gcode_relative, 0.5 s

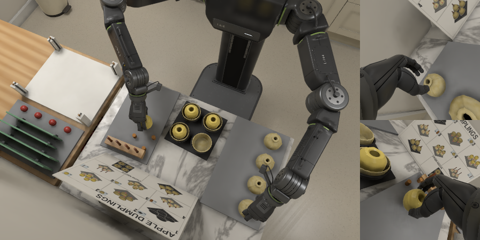R 580 -193 65, 0 0 -100, 94 35 0, 51, tips 13 7 105, 20 70 105, 5 71 105, -8 34 51, -17 33 46. L 712 306 84, 0 0 -100, -94 34 0, 33, tips 12 -16 105, 20 -62 105, 5 -62 105, -8 -34 56, -18 -33 51. Base. Camera 839 145 1017, -31 -20 -93, -44 90 -5

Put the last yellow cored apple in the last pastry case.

T1 G91 G1 X-7.3 Y83.8 Z38.6 A0.0 B0.0 C0.0 S35.6
T1 M100 (ring) -0.4 0.4 -2.8
T1 M100 (little) -0.4 -0.1 -2.1
T2 G91 G1 X0.1 Y0.3 Z-0.2 A0.0 B0.0 C0.0 S33.1
